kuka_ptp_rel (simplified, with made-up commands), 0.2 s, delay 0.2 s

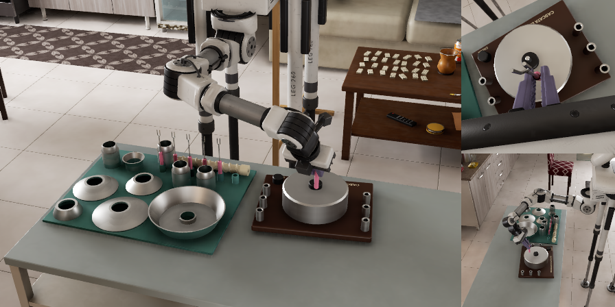R joints 9 98 -94 80 -47 93 -99, 623 333 160, -57 10 -81, 18 98 0, 10. Torso joints 668. Base. Camera 1915 576 1024, -80 -29 -53, -32 95 -4

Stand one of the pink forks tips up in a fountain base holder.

PTP_REL {A1 -10.30, A2 -1.99, A3 -0.77, A4 -16.33, A5 -1.62, A6 4.14, A7 -5.69}
GRIP(0.0)
